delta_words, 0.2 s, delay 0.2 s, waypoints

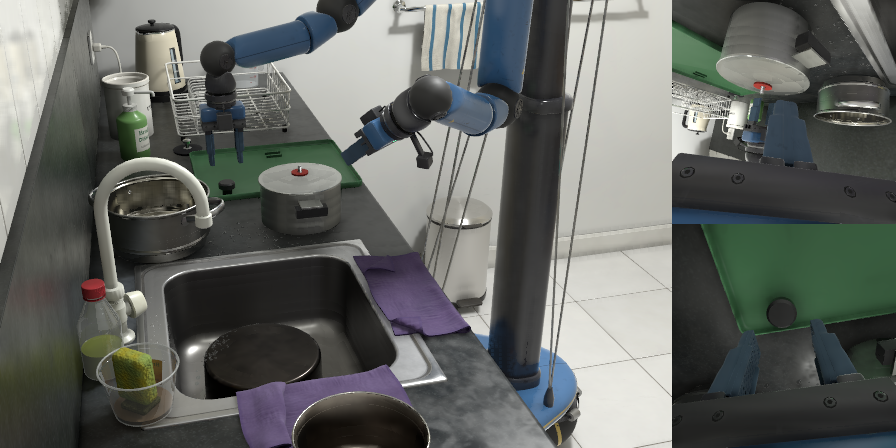R -253 636 1700, 1 100 -1, 97 0 25, 52. L 22 546 1461, -62 64 45, -59 0 -81, 0. Base. Camera 1630, 0 43 90, 100 1 0

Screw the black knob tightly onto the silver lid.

R left 3 down 4 away 1 tipaway 0 L right 1 tipaway 0 open 1 B500500500
